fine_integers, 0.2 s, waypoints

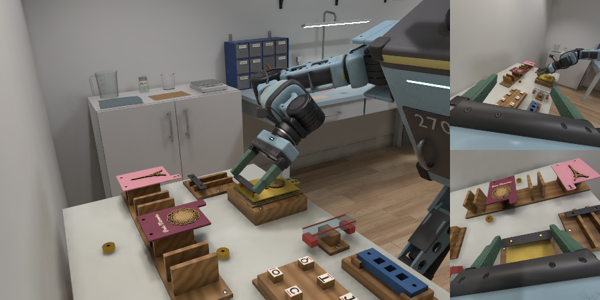R 531 -194 83, 78 1 -62, 2 -100 0, 99. L 433 292 285, 47 -87 -13, -88 -45 -17, 110. Base. Camera 890 516 451, -37 -86 -35, -91 42 -6
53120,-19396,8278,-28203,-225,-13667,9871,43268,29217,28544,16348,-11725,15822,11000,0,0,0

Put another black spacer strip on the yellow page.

53216,-19422,7877,-28199,-224,-13676,8874,43269,29218,28542,16348,-11725,15821,11000,-16,-17,0
